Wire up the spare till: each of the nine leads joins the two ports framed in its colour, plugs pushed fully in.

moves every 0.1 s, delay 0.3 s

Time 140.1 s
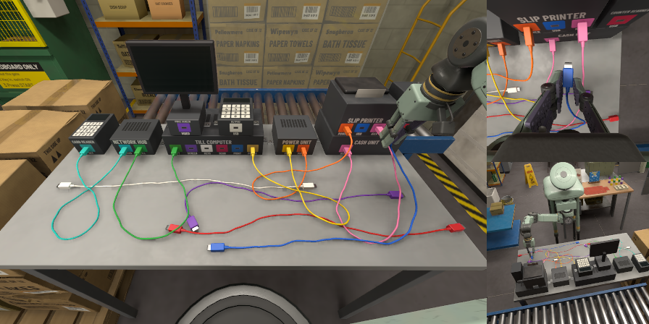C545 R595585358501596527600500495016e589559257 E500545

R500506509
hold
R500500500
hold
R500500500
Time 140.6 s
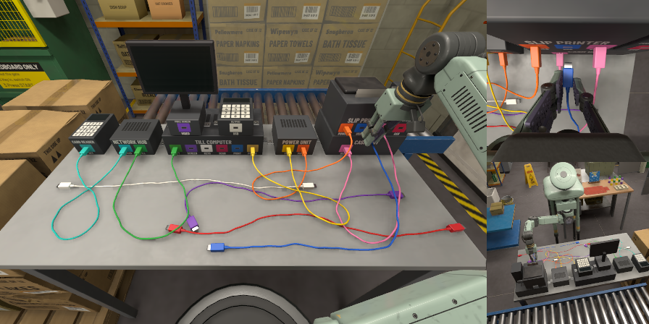C545 R592592368499597526600501501016e588562267 E500545

R500499504
R499497508
R499498510
R500499508
R500500507e498497505
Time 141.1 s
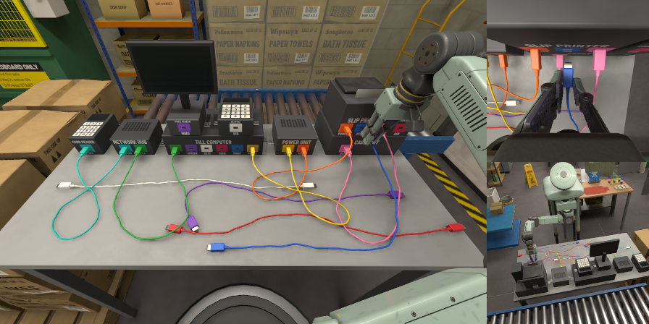C545 R592592369499597526600501500016e588563267 E500545

R500500507e498497505
R500500508e497496506
R500500508e497498507
R500500511502500499500
R500501514503500499500
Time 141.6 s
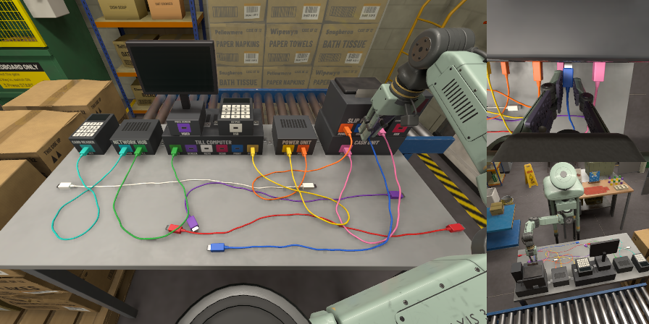C545 R592592373499597526600501501016e586561272 E500545

R500501516504500500500
R500501517505501500500
R500501512
R500501509504500499500
R500501504503500499500
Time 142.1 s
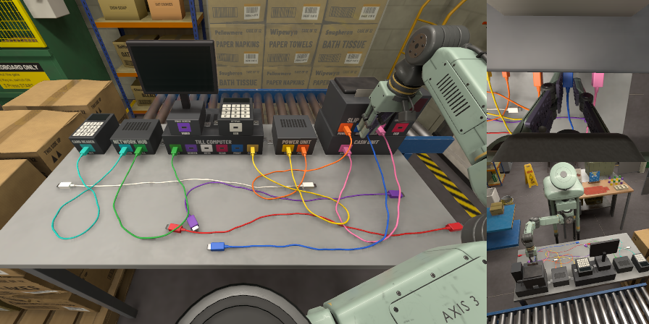C545 R592591376499597525600501501016e585561276 E500545

R500500500502500499500
R500500499501500500500
hold
hold
R499500500500500500510
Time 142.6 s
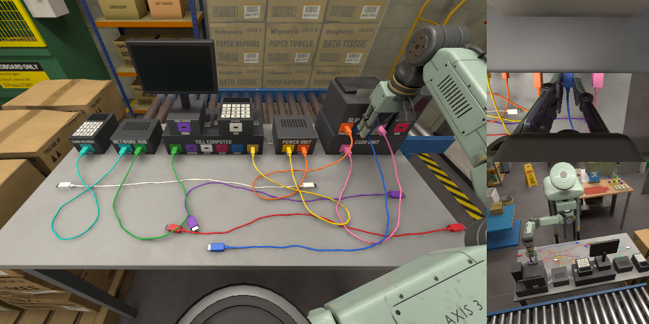C545 R592591375500597526600500500016e585561274 E500545

hold
R500500499
hold
R500496497
R500488494
R500482485
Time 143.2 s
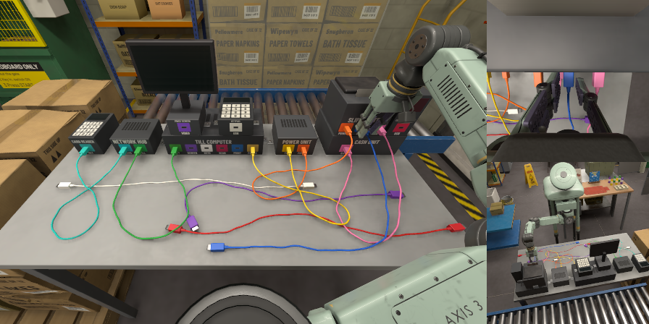C545 R592591375500597526600500500026e586561274 E500545

R498481475501499500500e504490477
R490484469500495500516
R477488471500490500500
R464493472500485501500
R452494470499479501500e504504479
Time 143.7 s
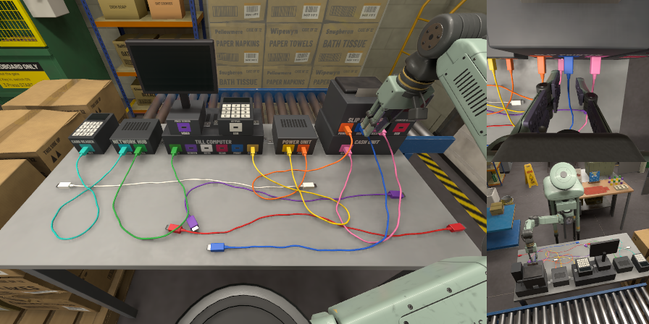C545 R592585369500596527600500501026e587558268 E500545

R446496468499476500500e503503481
R443498467499476500500e503507484
R444500467499476501500e502508490
R444500467499475501500e502508493
R443500467499475501500e502507496
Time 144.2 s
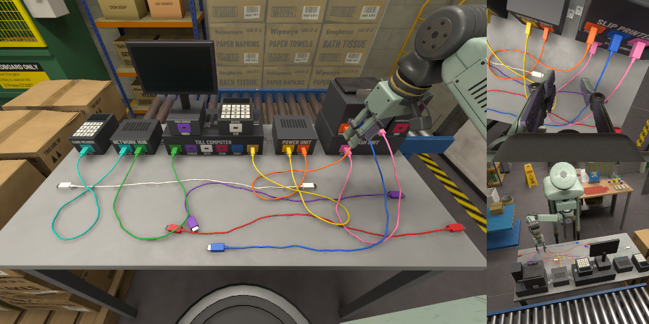C545 R571581352492596526595499531042e589559255 E500545

R443500467499475501500e500499497
R444500467499475501500e498490495
R444500467499475501500e498492502
R442500466499475501500e499498513
R443501467499475501500e499499519
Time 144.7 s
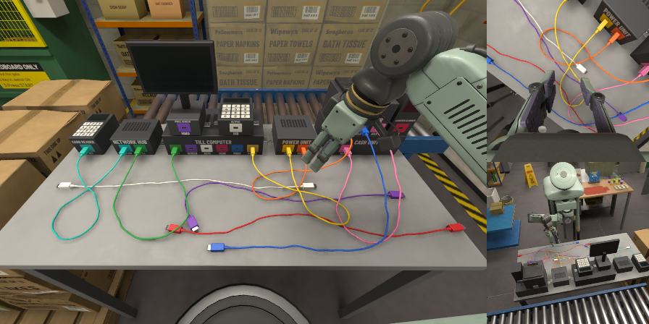C545 R544581336483597520575499566042e590562251 E500545

R443503467499475501500e498498525
R443507466499475501500e496497530
R448510469499477501500e495497532
R453513472499480501500e493499536
R464512479500484501500e494506535
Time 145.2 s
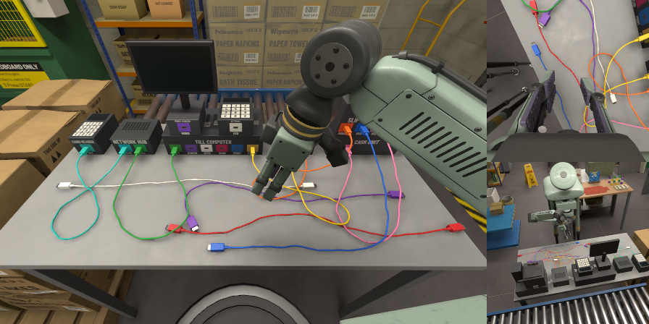C545 R513581317477597510538499593042e589558257 E500545

R477509487500489501500
R486506493499494502500
R494502497
hold
R500500500500500500500
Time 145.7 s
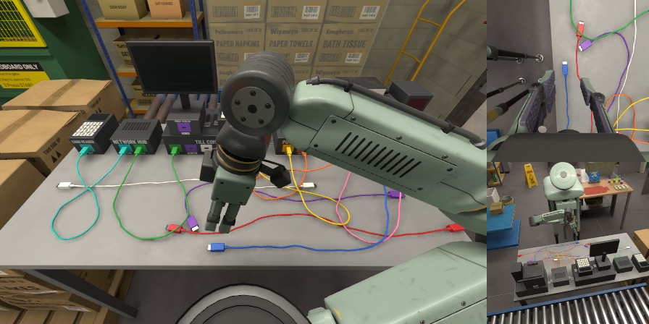C545 R489587302475597501502499600042e585558273 E500545

hold
R500503500
R500509500e500509500
R500517500e500517500
R500523500e500523500
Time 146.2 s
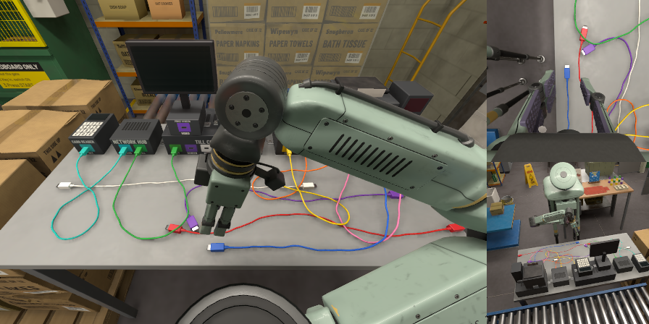C545 R488587302474597500500500600042e585558275 E500545

R500525500e501524500
R500523500e500522500
R500521500e500521500
R500516500e499518500
R500508500e499511500
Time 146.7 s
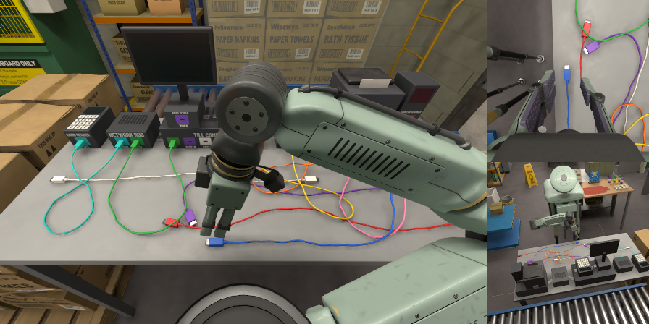C545 R488589301474597500500500600042e585559275 E500545

hold
hold
hold
hold
R501509501497499500485
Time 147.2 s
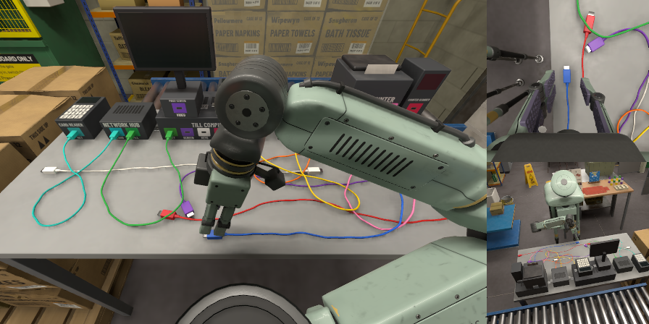C545 R488587302474596500500500600042e585558275 E500545

R503518502494498500500
R503523502494498500500
R503523501494499500500e502511501
R502520499e501510500
R501516499499499500500e502509499
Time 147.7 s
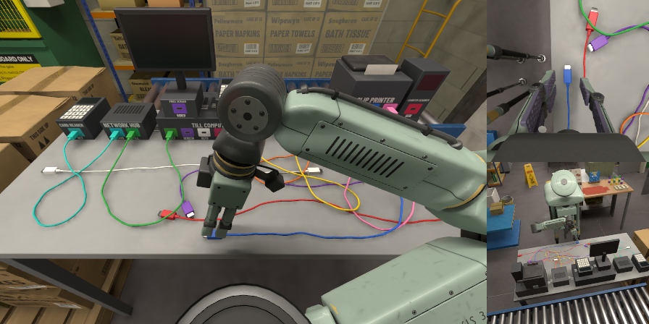C545 R488590302474596497499503600041e585561276 E500545

R500513499
R500511499
R500507499
hold
hold
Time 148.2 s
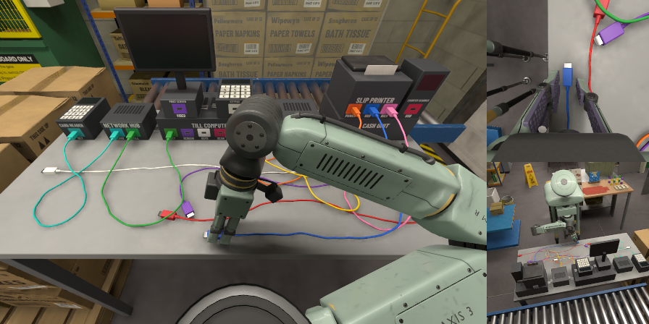C545 R489602302474596489497510599027e586567276 E500545

R500500500500501499473
hold
R500500500500500500500
hold
hold
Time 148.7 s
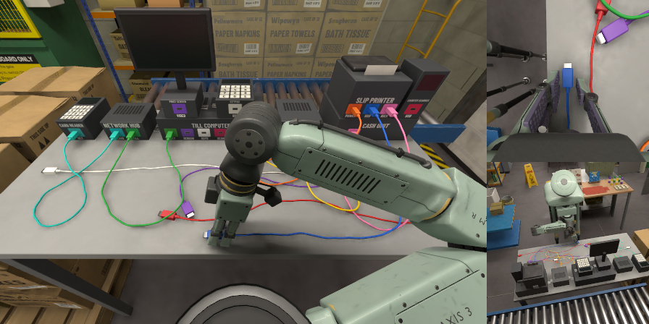C545 R489603302474596490498510599027e586568276 E500545

hold
hold
hold
hold
hold
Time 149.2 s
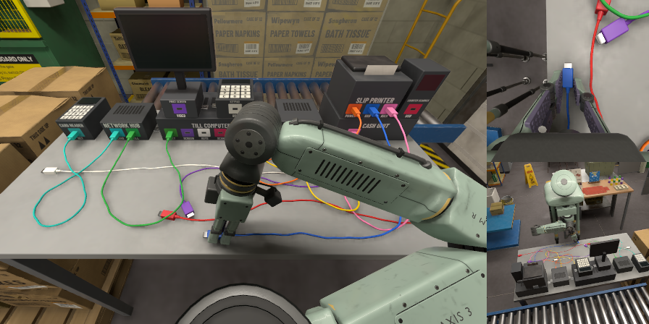C545 R489603302474596490497510599017e586568276 E500545

hold
hold
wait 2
R500498500
R500491500e500491500
R500483500e500482500
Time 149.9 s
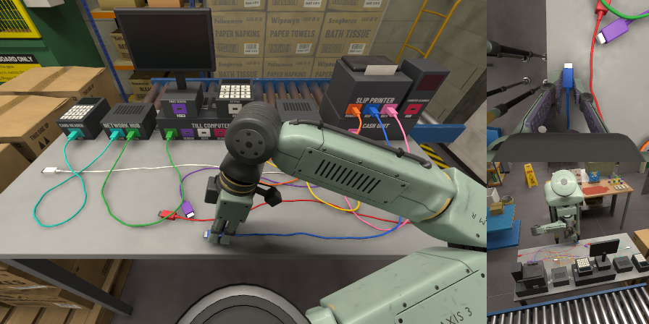C545 R489603302474596490497510599016e586568276 E500545

R500477500e500477500
R500475500e500476500
R500474500e500476500
R500477500e500478500
R500485500e501483499
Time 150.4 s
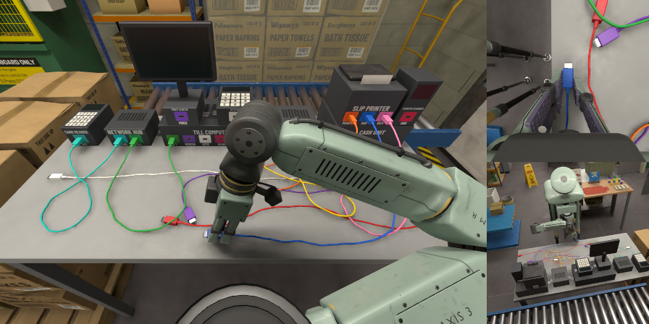C545 R489603302474596490497510599016e586569276 E500545

Re501491499
hold
hold
hold
hold
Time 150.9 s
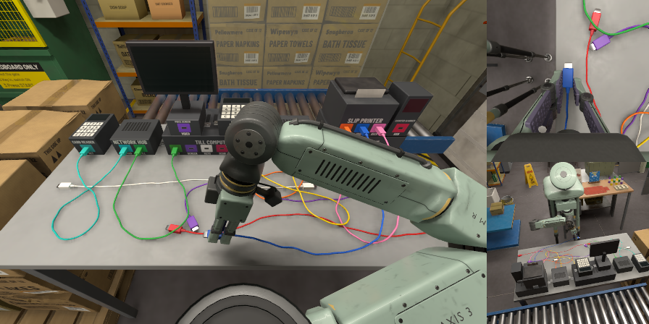C545 R489604302474596490497510599016e586568276 E500545

R501500508500506500500
R502500516501513500500
R503500524501520500500
R503501530502525500500e500484491
R504501533502528499500
R504501534502529499500
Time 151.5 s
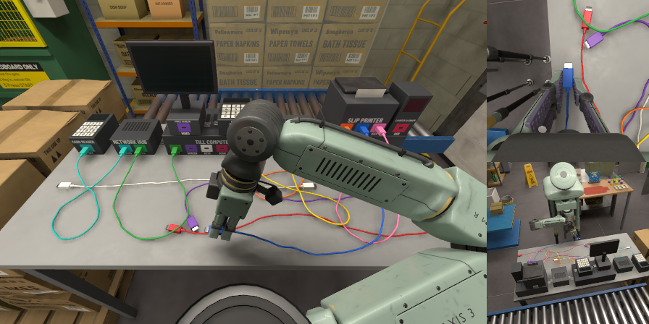C545 R490603305473596492506510599016e586567275 E500545

R504501534502528499500
R504501534503529499500e493476501
R504501534503529499500e490473503
R504501534502529499500e490477508
R505501534501528499500e491492517
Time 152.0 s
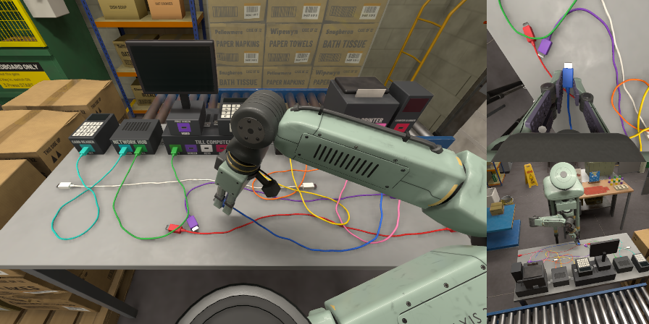C545 R491604322475596508554507584016e585557274 E500545

R505501533501528498500e492504525
R504501533502529498500e490504527
R503501534502528498500e486494525
R504504534501525498500e486500527
R504508535500521498500e487507529
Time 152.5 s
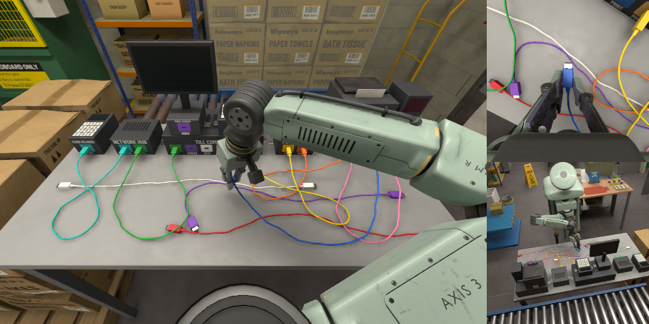C545 R494605339484597520587504549016e580550281 E500545

R502514534500514499500
R500516529501508499500
R500514523
R500511518
R500507509
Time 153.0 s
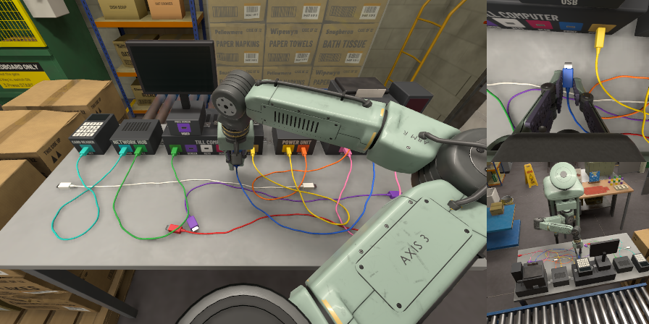C545 R496608358498597525600501505016e573552295 E500545

hold
hold
hold
R500499503500500507500
R501499505500500512500e513516489
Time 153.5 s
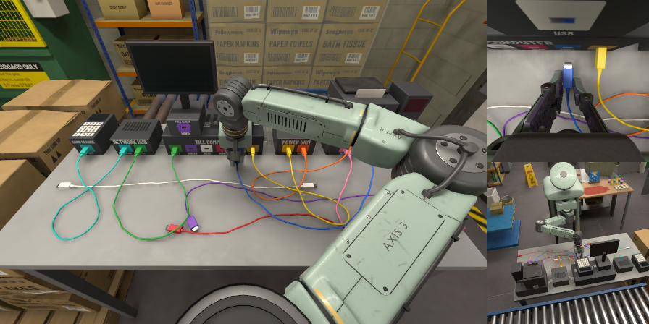C545 R496614367500597526600500501016e570554300 E500545

R502499506500500509500
R500499506
R499500507
R500501507
R500500507
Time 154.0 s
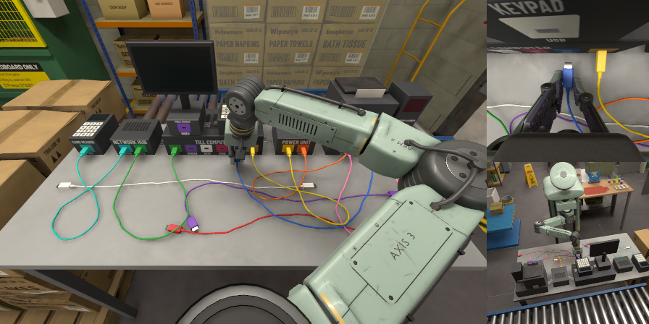C545 R496614369489596526599511501016e574559297 E500545

R500500507
R500500507
R500500507
R500500507
R500500507
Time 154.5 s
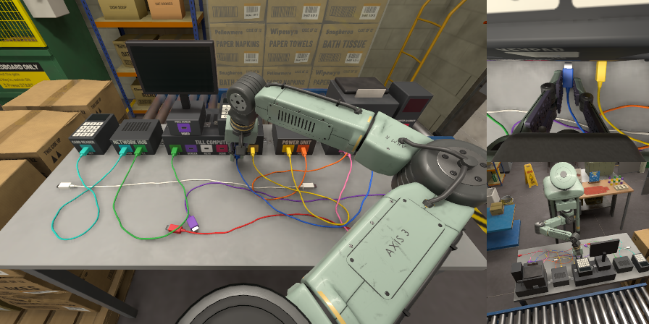C545 R496614373489596526599511501016e573560300 E500545

hold
hold
hold
R500501509503501500500
R500501513504501500500
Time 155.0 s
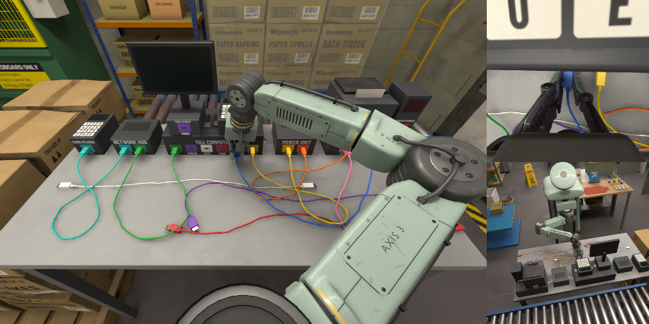C545 R496613375489596525599511501016e571560301 E500545

R501501515
R501501514504500501500
hold
R500501510
R500501505502501500500e500495498
R500500500
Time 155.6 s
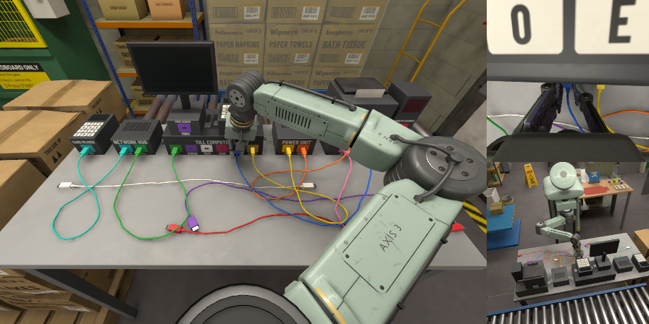C545 R496614376489596525599511501016e571561302 E500545

R501500499501501500500
hold
hold
R500500500500500500510
hold
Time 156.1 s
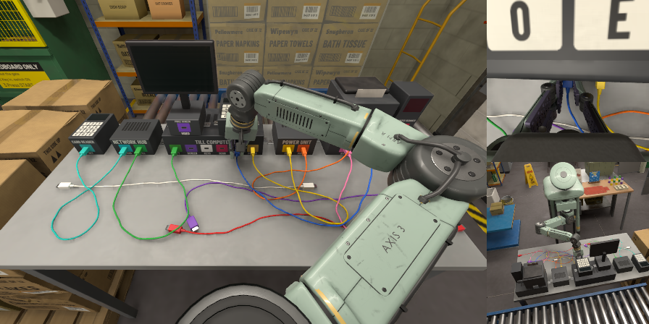C545 R496613375489596526599511501016e571559301 E500545

hold
hold
R500499499
R500492495
R500484490
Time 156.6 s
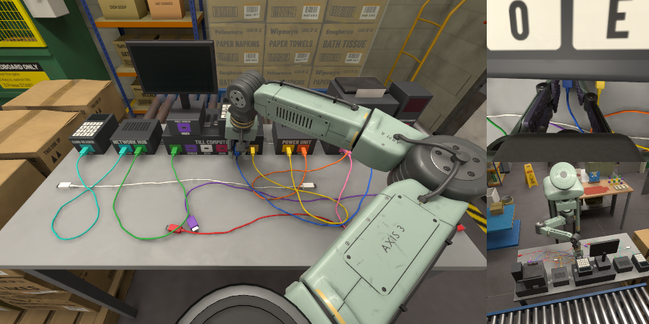C545 R496613375489596526599511501026e571559301 E500545

R501480480
R504478473500501500516
R512471475500504500500e510484476
R521464481500507500500e509481474
R531458485499510500500e509480470
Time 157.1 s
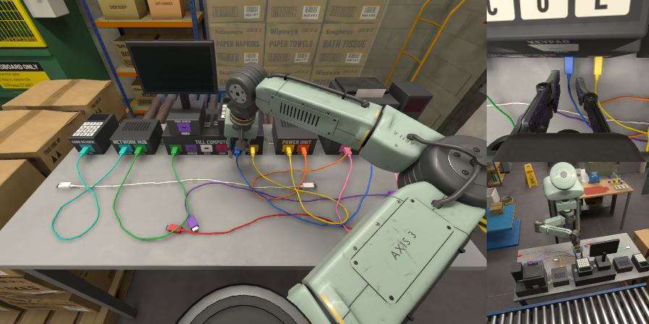C545 R496607369489596526599511500026e573557298 E500545

R539457485499511499500
R548462483499514499500
R554473481499516499500e511490459
R558486479499518498500e512495455
R561495478499519498500e511500455
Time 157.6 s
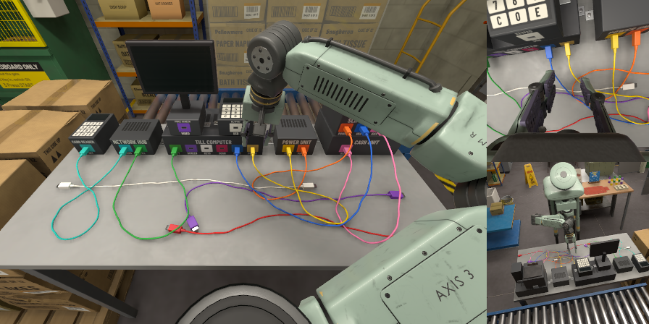C545 R512586359494596528598511484042e578548282 E500545

R562500478499519498500e509503456
R563501478499519498500e506503458
R562501478499519498500e504503461
R561500478498519499500e502503465
R562500478498519499500e500502468
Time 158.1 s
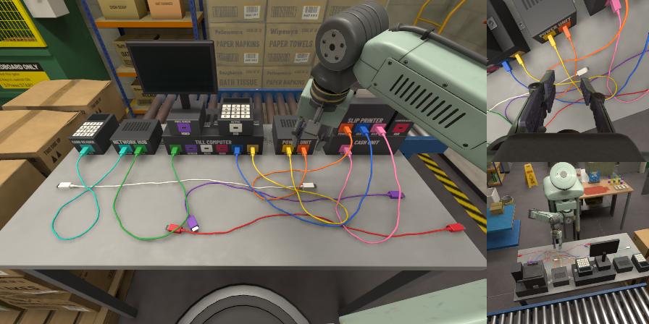C545 R544580347506596527587508452042e585546259 E500545

R560501478498518498500e499502471
R561501477499519498500e498502474
R560500478499518499500e497500479
R562500477498519499500e497499483
R561501478498519498500e498500489
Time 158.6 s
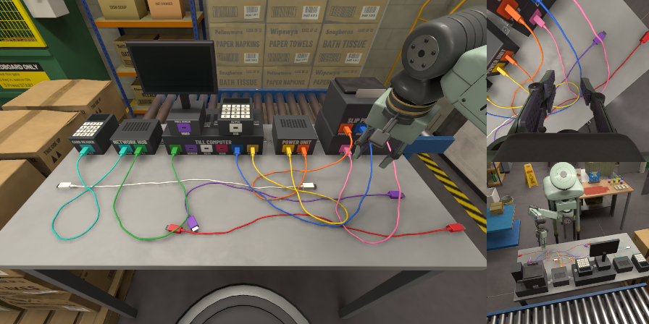C545 R577581335516597521566505425042e586548239 E500545

R560506478498519498500e499502491
R559513479499518499500e500504493
R553524481499516499500e502509495
R548535483499515499500e504515496
R540541486499512499500
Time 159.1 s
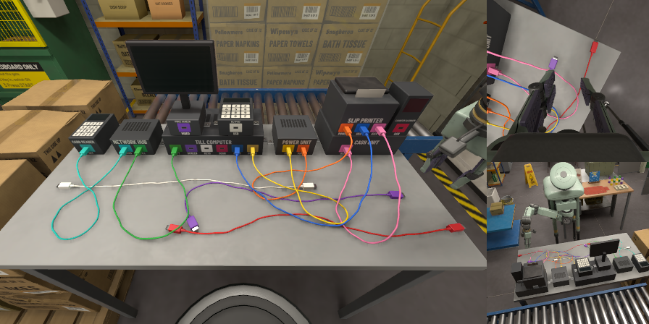C545 R610582323523597511536502407042e585549231 E500545

R531540489499509499500
R520529493499506499500
R512518497500504499500
R505509500
hold
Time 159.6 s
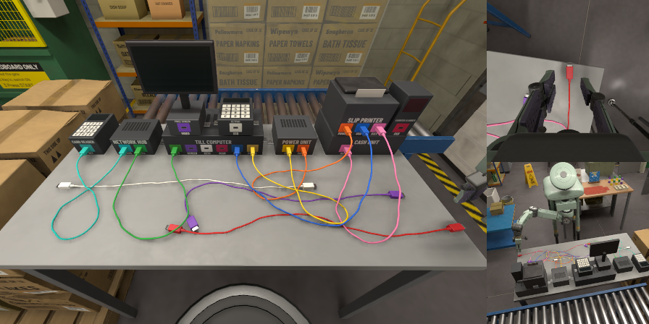C545 R633601314524597503513500401042e587558229 E500545

hold
hold
R497508500500499500484e499500496
R494517500500497500500
R493521499500497500500
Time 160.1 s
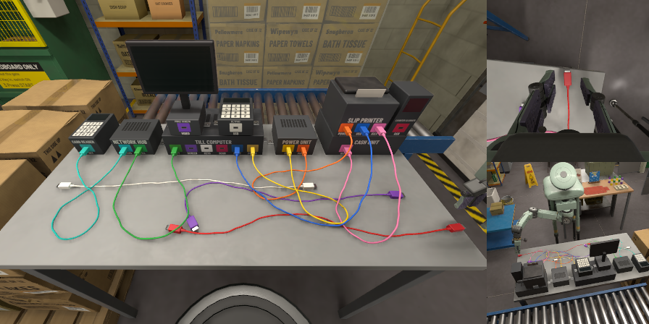C545 R635605314525597503511500401042e588560229 E500545

R493521499500498500500
R496519499
R498515500500499500500
R499513500
R500511500500500500474
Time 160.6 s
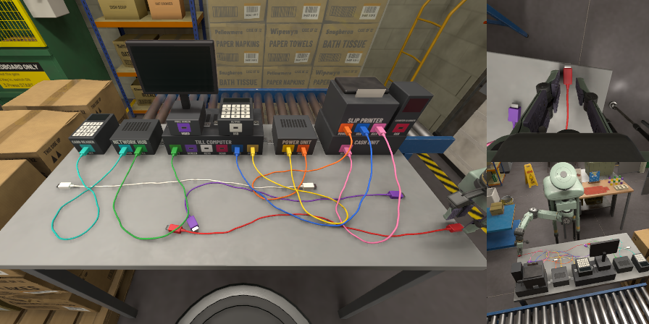C545 R632614314525597504514500401026e588564227 E500545

R500506500
hold
hold
hold
hold
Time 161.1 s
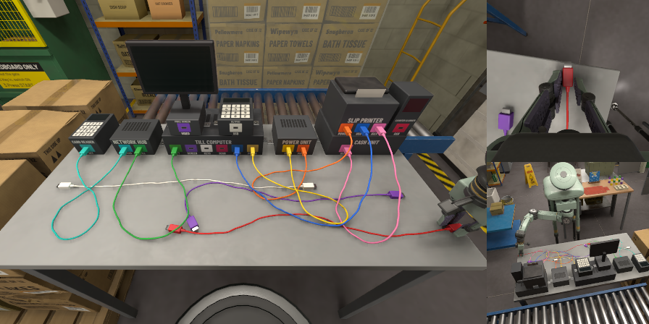C545 R631619314525597504515500401017e588567226 E500545

R500499500
R501490500e499492501
R502480500500499499500e498487501
R505470501500497498500e498486502
R509463501501496497500e497483502
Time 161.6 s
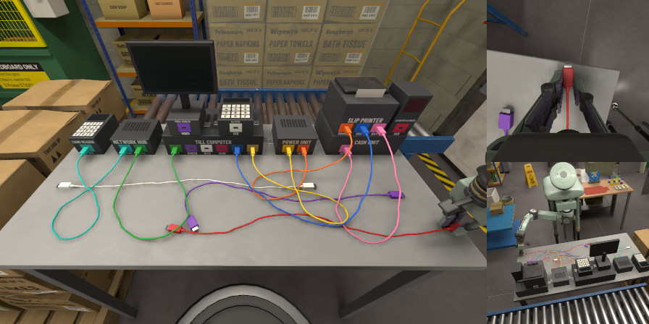C545 R631619314525597504515500401016e588567226 E500545

R515455502501493496500e496479503
R521447502501490494500e496480504
R523443502502489493500e495479504
R523444502502489492500e495480505
R524443502503489492500e495481506
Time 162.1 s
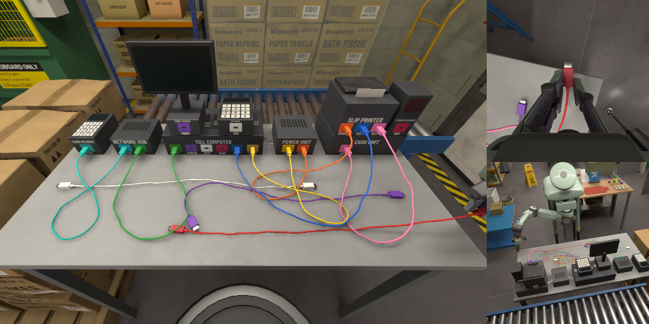C545 R637599315530595508524500403016e587559227 E500545

R522447503503489493500e496483508
R516459505502490494500e497487508
R509471508501489496500e499492510
R498489515500486499500e501500509
R488504522499482502500e504506510
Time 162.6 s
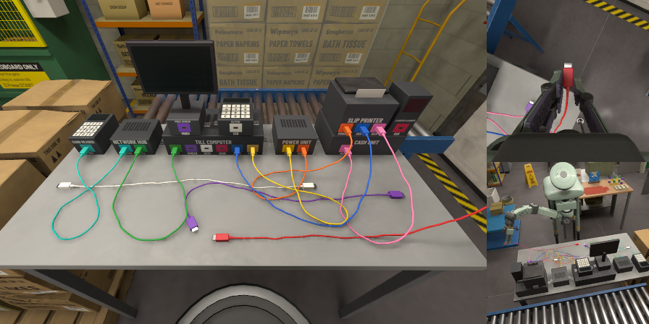C545 R649569316539590519544501410016e584548231 E500545

R481513528498478503500e506510513
R477517533497476504500e506511517
R476518534496475504500
R475519534496474503500
R475518533496474503500
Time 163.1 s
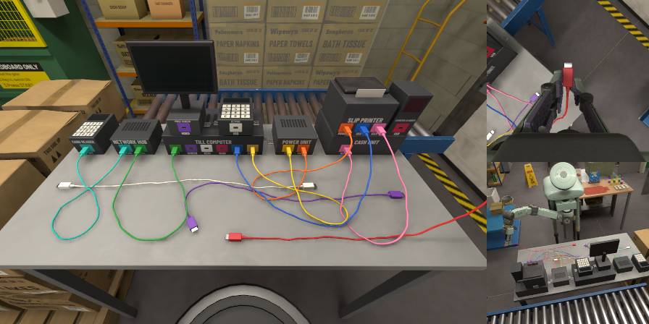C545 R644567327529591529571500429016e585548237 E500545

R476517533495475503500
R475518534495475502500e501507533
R476519534495475501500e499505534
R481519533496480500500e498505533
R487518530498487500500e497505528
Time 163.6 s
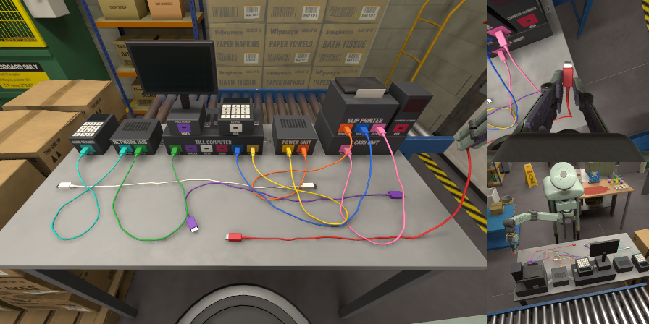C545 R632576344510595531594501466016e588555251 E500545

R492519529499491500500
R496517525499495500500
R498515521
R500510515
R500505508
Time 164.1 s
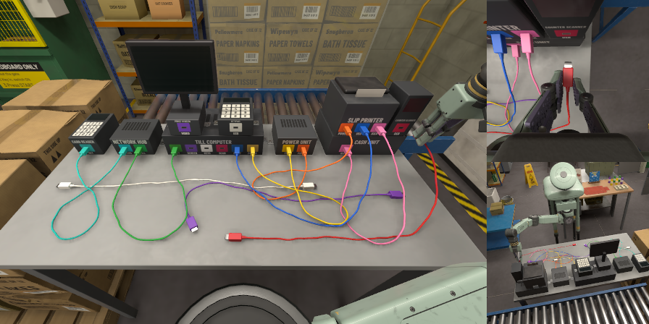C545 R622588363499597526600501500016e587558268 E500545

hold
hold
hold
R500500504
R500500508
R500500510
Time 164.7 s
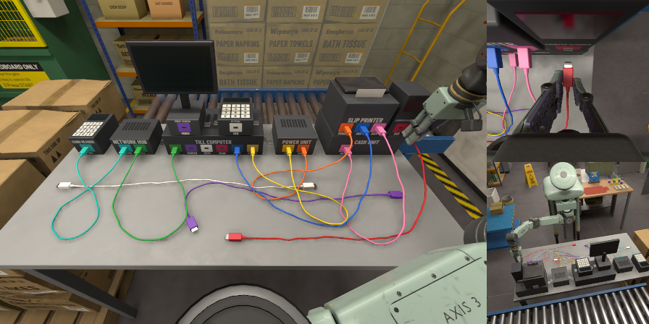C545 R622592368499597526600501500016e585560275 E500545

R501500508
R500500507
R500500507
R500500508
R500500508
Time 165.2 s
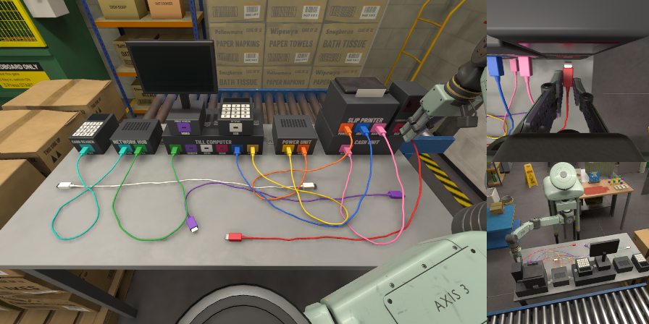C545 R622592372499597526600501500016e584560279 E500545

R500501510502500499500
R500501514503500499500
R500501515504500500500
R500501514
R500501512
